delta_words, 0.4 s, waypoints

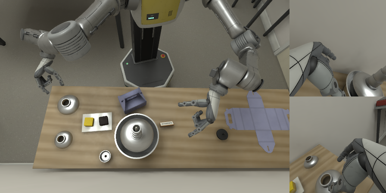R -440 736 330, 45 63 -63, -84 5 -55, 42, tips 12 11 134, 16 90 136, 7 47 80, -11 44 71. L 179 582 136, -77 61 -18, -27 -6 96, 73, tips 9 10 133, 16 -112 134, 7 -47 80, -11 -44 72. Camera 845, 3 93 36, 100 -4 0

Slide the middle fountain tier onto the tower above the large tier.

R right 1 down 8 near 4 tipaway 0t500501500i500500500m500500499r500499501 L right 0 tipaway 0 close 1t500500500i500500500m500500500r500500499
